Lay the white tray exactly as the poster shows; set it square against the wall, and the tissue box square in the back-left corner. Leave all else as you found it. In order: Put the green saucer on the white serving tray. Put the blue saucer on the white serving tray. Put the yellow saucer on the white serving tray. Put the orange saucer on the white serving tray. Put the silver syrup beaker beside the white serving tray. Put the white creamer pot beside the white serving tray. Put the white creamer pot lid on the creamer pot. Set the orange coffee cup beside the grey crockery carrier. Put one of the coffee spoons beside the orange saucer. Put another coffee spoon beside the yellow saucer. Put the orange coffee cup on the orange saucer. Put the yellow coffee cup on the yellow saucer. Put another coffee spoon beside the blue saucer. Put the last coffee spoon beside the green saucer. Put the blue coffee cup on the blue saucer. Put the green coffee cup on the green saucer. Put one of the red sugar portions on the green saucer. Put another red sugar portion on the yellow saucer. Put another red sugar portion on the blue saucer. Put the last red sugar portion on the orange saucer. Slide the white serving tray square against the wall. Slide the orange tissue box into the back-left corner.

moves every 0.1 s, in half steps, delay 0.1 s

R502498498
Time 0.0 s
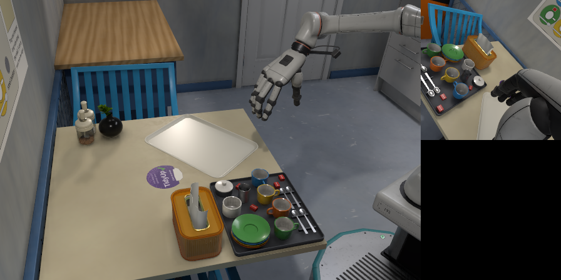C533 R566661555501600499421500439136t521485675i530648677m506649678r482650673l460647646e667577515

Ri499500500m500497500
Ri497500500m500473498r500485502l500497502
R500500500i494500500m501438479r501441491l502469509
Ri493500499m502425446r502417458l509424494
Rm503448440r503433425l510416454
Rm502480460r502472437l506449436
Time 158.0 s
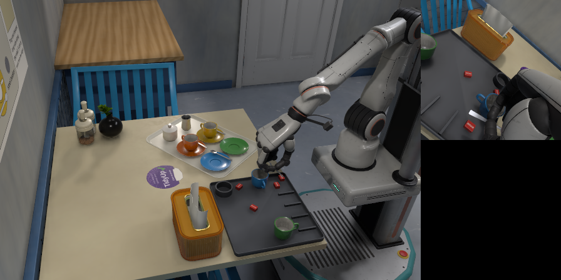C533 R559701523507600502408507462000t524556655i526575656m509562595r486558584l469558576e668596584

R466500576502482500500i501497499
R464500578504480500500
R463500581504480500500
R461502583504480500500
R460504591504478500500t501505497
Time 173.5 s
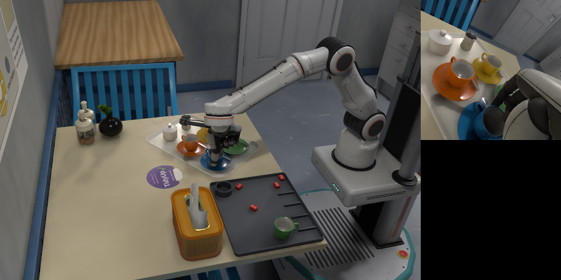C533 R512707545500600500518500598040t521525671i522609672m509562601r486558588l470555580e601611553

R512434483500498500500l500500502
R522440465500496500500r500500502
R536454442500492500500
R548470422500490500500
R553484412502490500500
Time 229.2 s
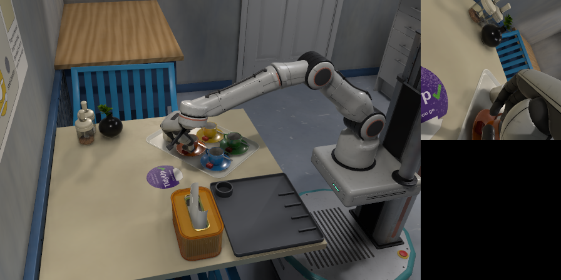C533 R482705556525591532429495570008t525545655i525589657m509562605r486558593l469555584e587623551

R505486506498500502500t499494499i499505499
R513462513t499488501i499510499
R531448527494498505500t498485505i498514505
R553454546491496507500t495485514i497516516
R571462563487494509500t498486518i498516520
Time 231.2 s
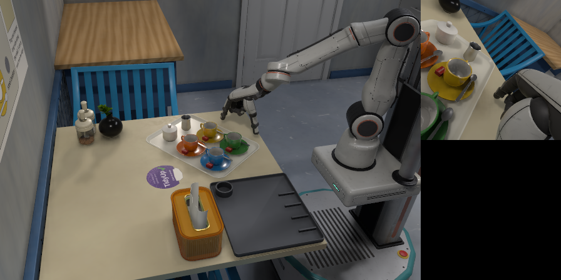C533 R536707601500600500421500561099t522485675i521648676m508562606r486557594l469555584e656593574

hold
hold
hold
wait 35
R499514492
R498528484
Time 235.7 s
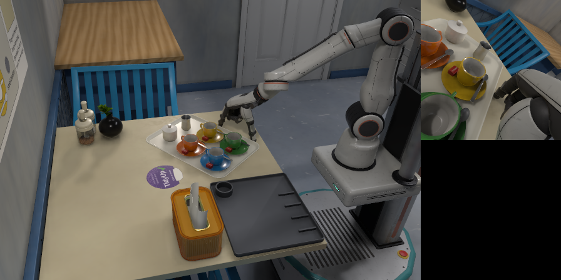C533 R533712594499600499422500562099t519485675i521648676m508562606r486557594l469555584e650593575

R474498461494512505500
R466498451495514507500t504500500
R460498446493516507500
R456498447492514505500i501501500
R452498447493512507500t504501501
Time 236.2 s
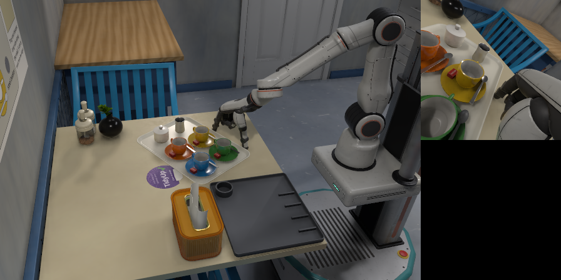C533 R523712581494600495430499572100t520484675i521648676m508562606r486557594l469555584e641593574

R450498449493508507500
R448498449493506507500i501500500
R448498451493506507500t502502500
R448498451493506509500
R448498451493504509500
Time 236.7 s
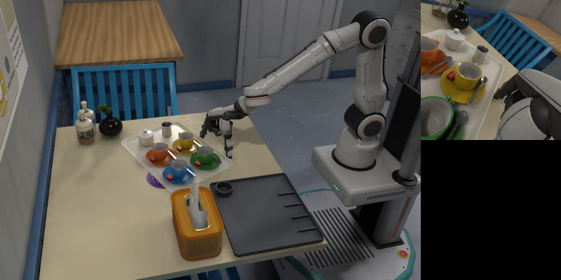C533 R509712568488599490436500577097t523485675i521646677m508562606r486557594l469555584e629596571

R449498453493502507500t503500500i502503499
R449498455493502507500t502500500i502504499
R447498454493504509500t501500500i502505499
R449498453495504509500t500503500
R449498453495506509500t500503501i501504499
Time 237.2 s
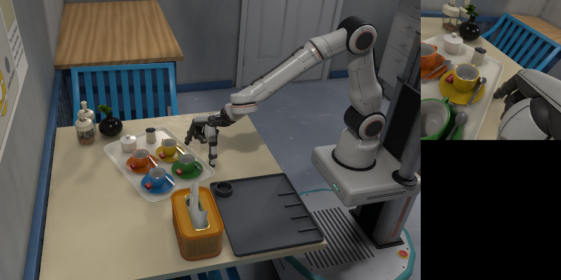C533 R496712556482597486439500579097t523486675i522648676m508562606r486557594l469555584e619599567

R449498453493506509500
R448498451493506509500t501503501
R451498453495508509500t501501500
R453498453495510509500i501500500
R453498453495510511500t502500500i501499501
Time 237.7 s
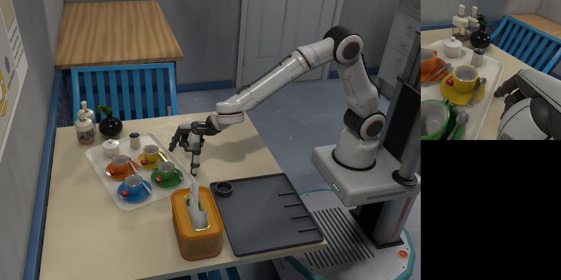C533 R480712542474595483446500584096t521489676i522651675m508562606r486557594l469555584e606606559

R450498451495510511500
R452496451495512509500i501498501
R452496449495514509500i501498501
R452498449495514511500t502500500
R452500451495516511500
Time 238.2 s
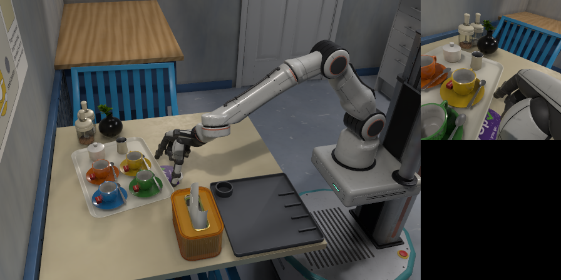C533 R467712529465592483456500590095t522489676i522649676m508562606r486557594l469555584e597613553

R452500451493516511500
R452500451495516511500
R455498455497516510500
R462498464497514510500t502500500
R471498473497510508500
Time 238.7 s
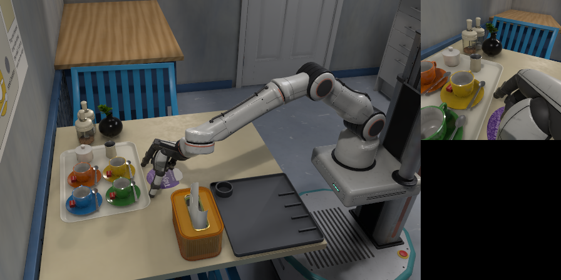C533 R453712516454588487471500596095t522489675i522649676m508562606r486557594l469555584e585631541

R480498484497506506500i500499500
R489498493498504504500
hold
hold
hold
hold
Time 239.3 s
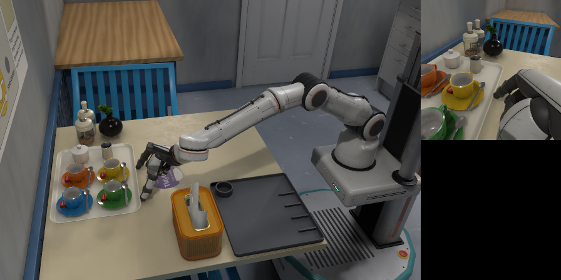C533 R450712513451587488474500597095t522488675i522648676m508562606r486557594l469555584e583635539

hold
Ri500499500
Ri500498501
Ri500496501
Rt501501500i500495501
Ri500495501
Rt500501500
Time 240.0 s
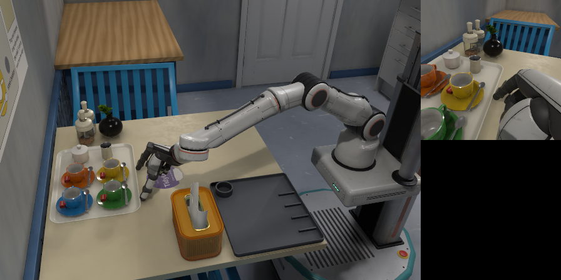C533 R450712514451587488475500597091t523489675i521642678m508562606r486557594l469555584e583635539

Ri500496501
Ri501496501
Rt499496500i501495501
Rt499495500i501495501
Ri501495502
hold
Ri501496501
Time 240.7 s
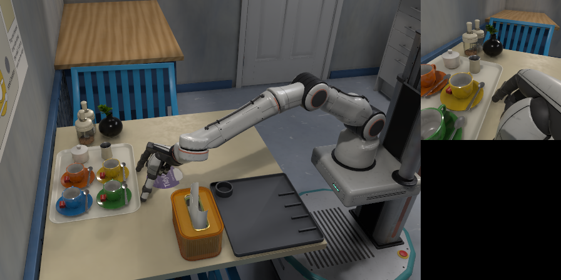C533 R450712514451587488475499597094t522484675i522637679m508562606r486557594l469555584e583635539

hold
Ri501499500
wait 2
Ri500500501
hold
Ri500500499
Ri500501499
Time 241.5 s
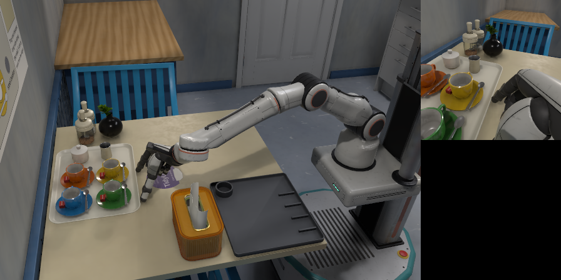C533 R450712513451587488475499597093t522484675i522636680m508562606r486557594l469555584e583635539

Ri500503499
hold
hold
hold
hold
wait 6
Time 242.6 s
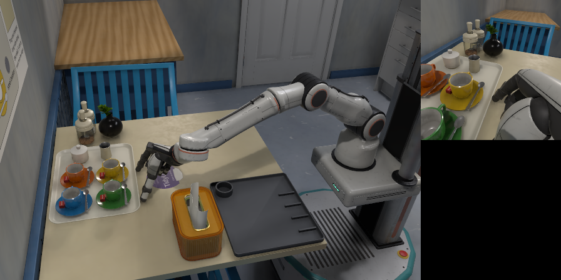C533 R450712513451587488475500597094t522484675i522639679m508562606r486557594l469555584e583635539

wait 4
Ri500507499
Ri500509498
hold
Ri500503499
hold
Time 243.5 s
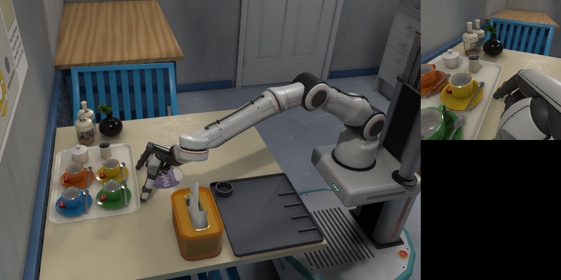C533 R450712513451587488475500597099t522484675i522648676m508562606r486557594l469555584e583635539

hold
hold
hold
R515478504t500510501i500488502
R533460510t500515501i500482502
R560454518500500498500t500514501i500485501
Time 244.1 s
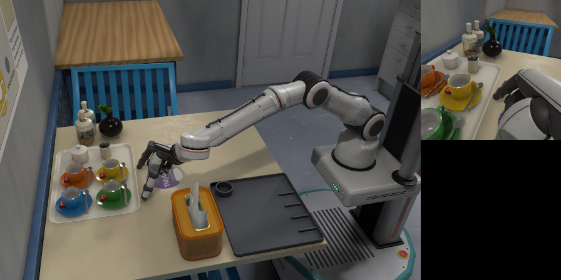C533 R453708514451586487474500597083t522494677i522636678m508562606r486557594l469555584e586630540

R583466523t499511500i499496500
R595476526500500496500t499506500i499496500
R602484527502500496500t500501500i500498500
R600490529502500496500t500504500i500494500m500500498r500500498l501500499
R602494527501500494500t500501500i500501500m501500500r499500500l501500500
